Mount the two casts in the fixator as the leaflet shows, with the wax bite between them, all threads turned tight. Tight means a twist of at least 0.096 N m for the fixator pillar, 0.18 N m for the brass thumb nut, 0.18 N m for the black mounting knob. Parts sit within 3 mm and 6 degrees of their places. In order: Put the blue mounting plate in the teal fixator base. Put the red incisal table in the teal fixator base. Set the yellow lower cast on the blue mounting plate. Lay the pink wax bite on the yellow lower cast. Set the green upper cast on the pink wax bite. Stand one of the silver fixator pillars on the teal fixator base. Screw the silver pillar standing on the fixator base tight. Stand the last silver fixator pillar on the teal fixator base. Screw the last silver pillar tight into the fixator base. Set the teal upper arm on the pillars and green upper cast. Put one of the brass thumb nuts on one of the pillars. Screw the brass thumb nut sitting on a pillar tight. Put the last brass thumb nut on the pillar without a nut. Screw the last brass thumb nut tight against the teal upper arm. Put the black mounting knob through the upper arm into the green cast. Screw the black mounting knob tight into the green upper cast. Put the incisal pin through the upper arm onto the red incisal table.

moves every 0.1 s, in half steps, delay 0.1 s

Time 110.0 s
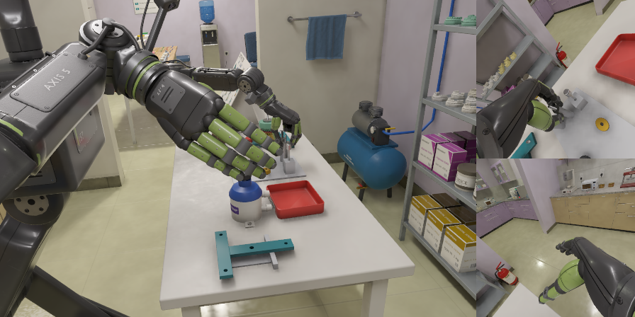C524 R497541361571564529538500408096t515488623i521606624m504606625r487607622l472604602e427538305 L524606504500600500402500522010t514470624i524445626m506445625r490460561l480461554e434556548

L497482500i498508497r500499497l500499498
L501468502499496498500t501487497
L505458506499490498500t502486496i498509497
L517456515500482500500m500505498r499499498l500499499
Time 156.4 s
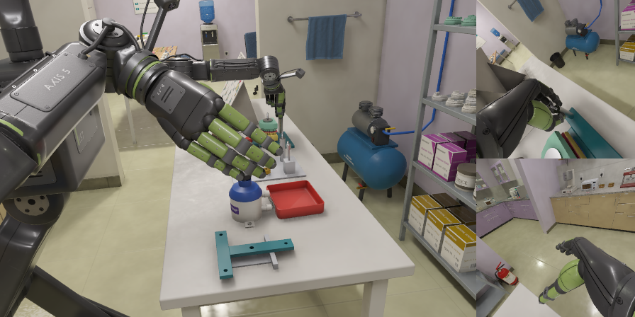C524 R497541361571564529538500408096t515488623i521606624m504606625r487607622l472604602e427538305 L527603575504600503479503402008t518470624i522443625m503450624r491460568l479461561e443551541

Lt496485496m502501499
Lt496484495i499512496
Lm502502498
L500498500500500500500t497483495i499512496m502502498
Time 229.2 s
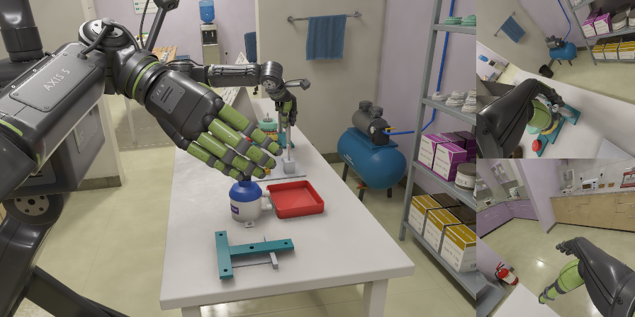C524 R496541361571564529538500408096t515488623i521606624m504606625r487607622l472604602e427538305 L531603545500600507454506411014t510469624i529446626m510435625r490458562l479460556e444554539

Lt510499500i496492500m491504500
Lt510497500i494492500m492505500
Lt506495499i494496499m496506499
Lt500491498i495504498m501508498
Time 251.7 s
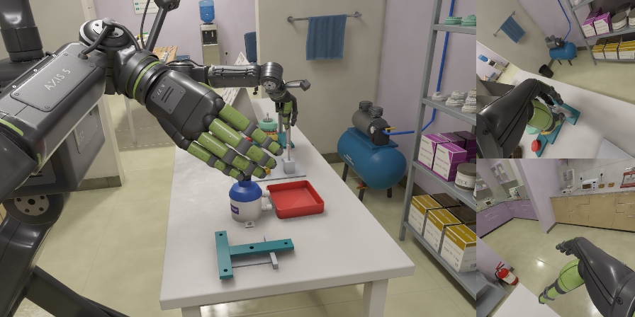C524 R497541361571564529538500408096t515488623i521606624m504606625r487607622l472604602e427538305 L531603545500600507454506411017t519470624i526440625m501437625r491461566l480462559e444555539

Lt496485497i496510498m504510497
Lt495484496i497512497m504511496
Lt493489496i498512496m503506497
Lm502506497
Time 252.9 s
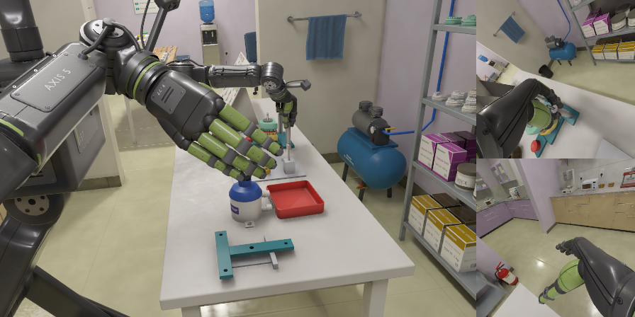C524 R497541361571564529538500408096t515488623i521606624m504606625r487607622l472604602e427538305 L531603545500600507454506411007t509466624i524449625m509438626r491461566l480462559e444555539

Lt501505501i506496501m499496500
Lt502505501m498496500
Lt505504500i502495500m496499500
Lt508501500i498493500m493502500
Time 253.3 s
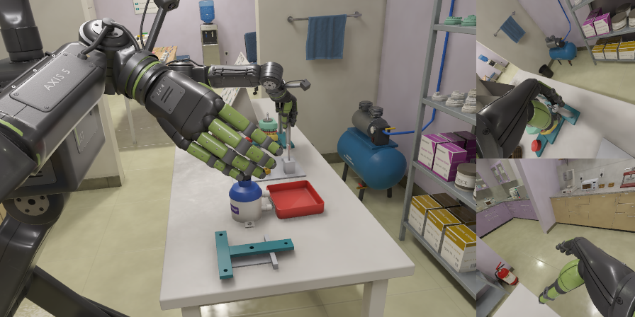C524 R496541361571564529538500408096t515488623i521606624m504606625r487607622l472604602e427538305 L531603545500600507454506411014t509470625i529446625m509435626r491461566l480462559e444555539

Lt510499500i495492500m492504500
Lt507497500i495495500m494505500
Lt503493499i495501499m499506499
Lt498487497i496508498m503509497
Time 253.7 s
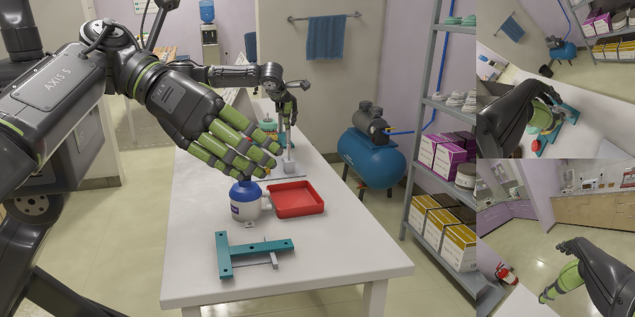C524 R497541361571564529538500408096t515488623i521606624m504606625r487607622l472604602e427538305 L531603545500600507454506411016t520470625i525439625m500438626r491461566l480462559e444555539

Lt496484495i497511497m504511496
Lt492489497i498512497m503507498
hold
Lt493488496m502506497
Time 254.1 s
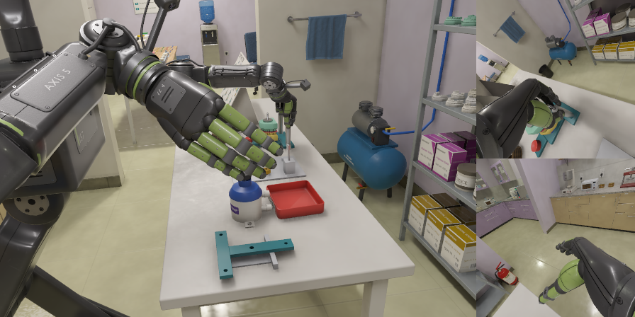C524 R497541361571564529538500408096t515488623i521606624m504606625r487607622l472604602e427538305 L531603545500600507454506411008t519465624i521442625m503443625r491461566l480462559e444555539

Li500511496m502506496
Lt496486495m503507496
Lt497485495i500510497
Lt497485495i500510497m503508496
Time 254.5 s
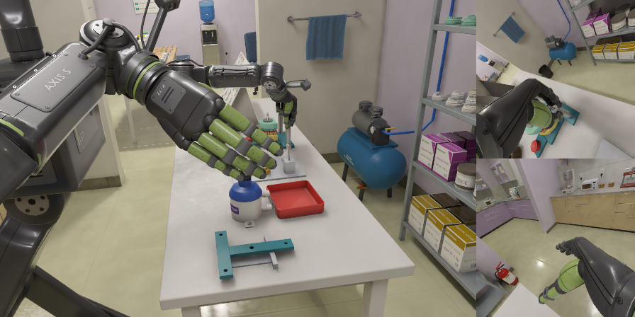C524 R497541361571564529538500408096t515488623i521606624m504606625r487607622l472604602e427538305 L531603545500600507454506411008t513466624i522445624m505440626r491461566l480462559e444554539

Lt498484495i500510497
Li499510497m501509496
Lt500501500i502499501m501499500
Lt501504500i505497501m499496500
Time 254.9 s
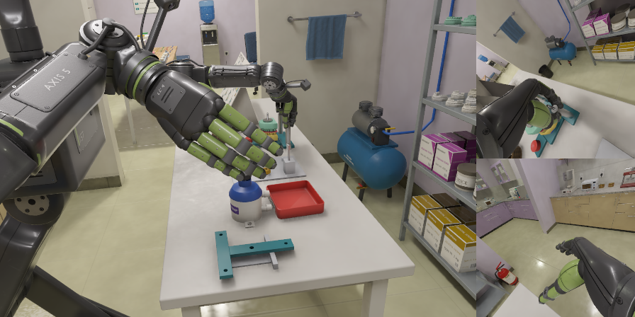C524 R497541361571564529538500408096t515488623i521606624m504606625r487607622l472604602e427538305 L531603545500600507454506411007t509466624i524450624m510438626r491461566l480462559e444555539

Lt501505500i505496501
Lt503504500i503496500m497498499
Lt506502500i499494500m494501500
Lt509500500i496492500m492503500
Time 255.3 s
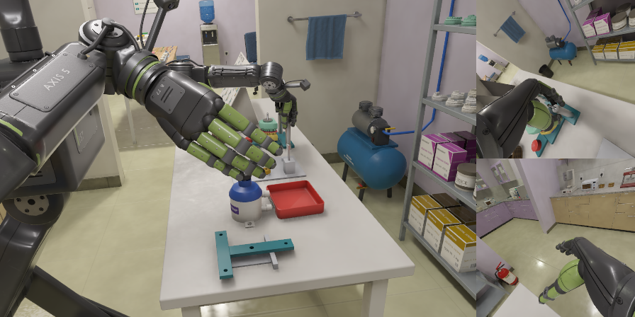C524 R496541361571564529538500408096t515488623i521606624m504606625r487607622l472604602e427538305 L531603545500600507454506411015t510470624i529446625m509434625r491461566l480462559e444555539

Lt509498500i495493500m492505500
Lt505495499i495498499m497506499
Lt500489498i496505499m501508498
Lt496484497i496511498m504511497
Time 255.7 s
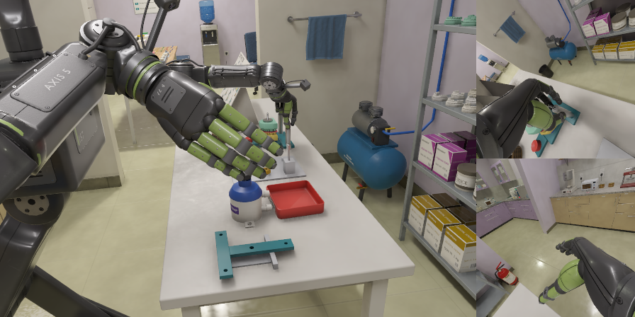C524 R497541361571564529538500408096t515488623i521606624m504606625r487607622l472604602e427538305 L531603545500600507454506411015t520469624i524439625m499439625r491461566l480462559e444555539

Lt492488497i497513497m504508498
Lm503506498
Lt493489496i500511496
Lt494487496i501511496m502506497
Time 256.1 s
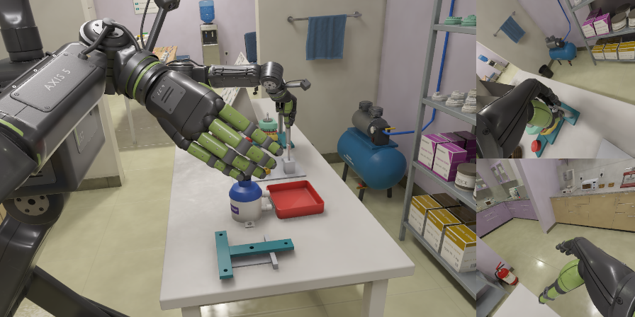C524 R497541361571564529538500408096t515488623i521606624m504606625r487607622l472604602e427538305 L531603545500600507454506411008t517465624i520442625m503442626r491461566l480462559e444554539

Lt495486495i501511496m503506496
Li500511497m503507496
Lt496485495i499511497m503508496
Li498511497
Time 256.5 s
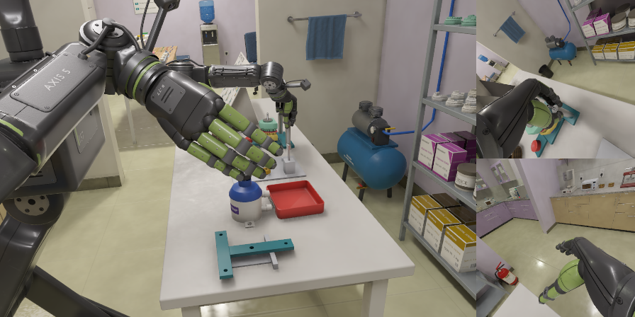C524 R497541361571564529538500408096t515488623i521606624m504606625r487607622l472604602e427538305 L531603545500600507454506411008t513466624i523445625m506439626r491461566l480462559e444554539

Lt499484495m501509496
Lt504484495i499505498m499510495
Lt503490497i501502499m499506497
Lt501500499i504499500m499499499
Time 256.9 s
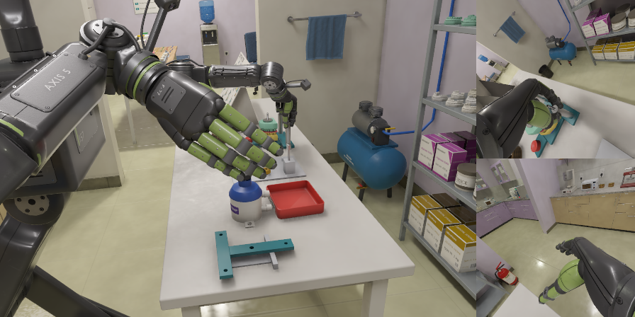C524 R497541361571564529538500408096t515488623i521606624m504606625r487607622l472604602e427538305 L531603545500600507454506411007t510466624i524449625m510438626r491461566l480462559e444554539

Lt499505500i505498501m499495500
Lt500505500i504497500
Lt502504500i502496500m497498500
Lt504502500i499495500m496501500
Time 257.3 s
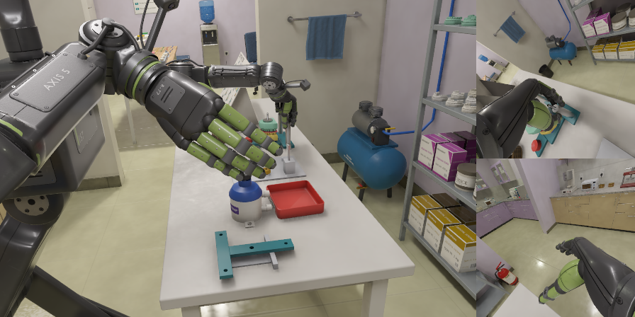C524 R497541361571564529538500408096t515488623i521606624m504606625r487607622l472604602e427538305 L531603545500600507454506411014t510470624i529447625m509434626r491461566l480462559e444555539

Lt505500500m495502499
Lt499500500i500499500m501500500
Lt500501500i497494500m502499500
Lt501501500i496492500m502499500r499499500l499499500
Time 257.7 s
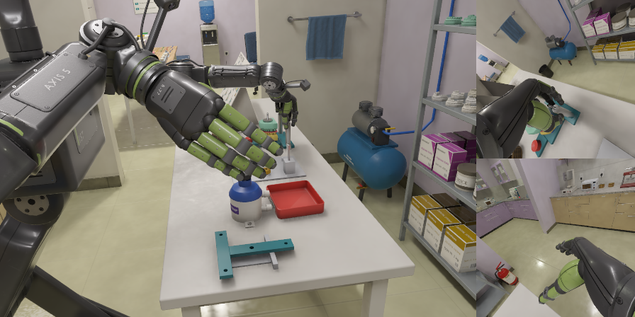C524 R497541361571564529538500408096t515488623i521606624m504606625r487607622l472604602e427538305 L531603545500600507454506411017t514471624i528442625m505435625r491461566l480462559e444555539

Lt502499500i497495500m500501500
Lt501495500i498504500m500505500
L498500501i499504500
Lt500496500i499504500m500505500
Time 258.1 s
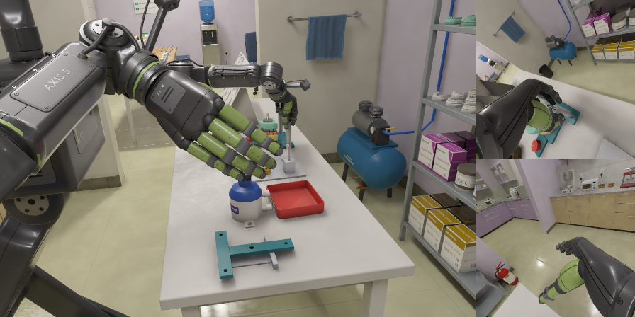C524 R497541361571564529538500408096t515488623i521606624m504606625r487607622l472604602e427538305 L531603545500600507454506411019t515470624i525437625m506436625r490460566l478461559e444555539

Lt500501500i499504500m500505500
Li500504500m500500499
Li500505500m500500499
Lt500499500i499500500m500502499
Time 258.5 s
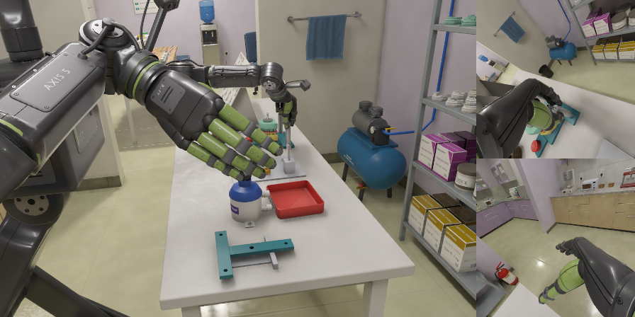C524 R497541361571564529538500408096t515488623i521606624m504606625r487607622l472604602e427538305 L531603545500600507454506411013t515469624i524442625m507439626r490460566l478461559e444555539

Lt501494499i499502499m499505499r500500499l501500499
Lt501492498i499502498m499506498r500500497l501500497
Lt501491498i499504499
L497498500i499504499m500506498r500500497l501500497
Lr500500497
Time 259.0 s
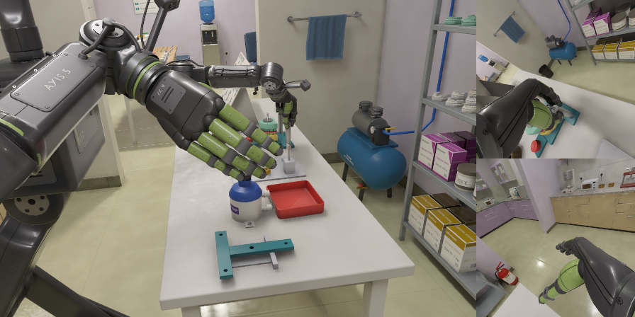C524 R497541362571564529538500408096t515488623i521606624m504606625r487607622l472604602e427538305 L531603545500600507454506411011t515467624i523443625m506440625r490460564l479461557e444555539

Lt500492497m500507497l500500498
Lt500491497r500500497l500500498
Li499505498l500500498
Lt500485495i498507497m500509496r500500499
L497498500t500494498i500503499m499503498r500500502l500500502
Lt501505500i504497500m498496500r500500504l500500503
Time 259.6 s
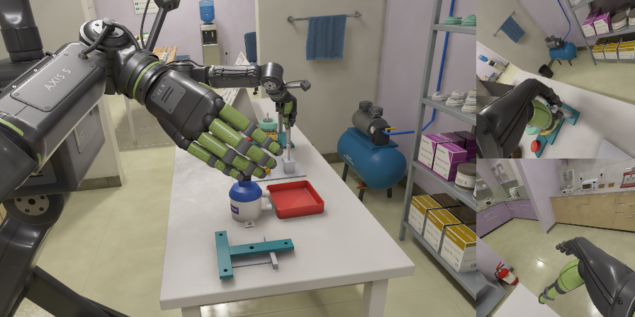C524 R497541362571564529538500408096t515488623i521606624m504606625r487607622l472604602e427538305 L531604545500600507454506411010t515467624i523444625m507440625r490460559l479460553e444555539

Lt502505500i504496500m497496500r500500504l500500503
Lt504503500i501495500m496498500r500500503l501500502
Lt505500500i497495500m495502500r500500502l501500502
Lt506498500i495496500m496503500r500500502
